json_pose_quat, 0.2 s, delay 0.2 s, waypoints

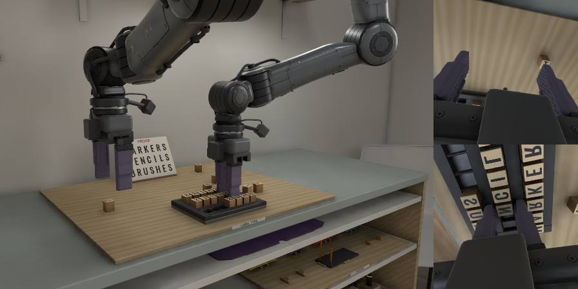R 178 -25 43, 0 0 -100, 100 0 0, 29. L 220 226 104, 0 0 -100, 100 0 0, 94. Base. Camera -478 503 296, 79 -59 -17, -60 -80 0
{"right": {"position": [0.178, -0.025, 0.043], "rotation": [0.000, 0.706, 0.709, 0.000], "gripper": 0.029}, "left": {"position": [0.220, 0.226, 0.104], "rotation": [0.001, 0.706, 0.709, 0.001], "gripper": 0.094}, "base": [0.000, 0.000, 0.000]}

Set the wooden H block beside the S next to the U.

{"right": {"position": [0.207, -0.028, 0.065]}, "left": {"rotation": [-0.002, 0.709, 0.705, 0.000]}, "base": [0.000, 0.000, 0.001]}
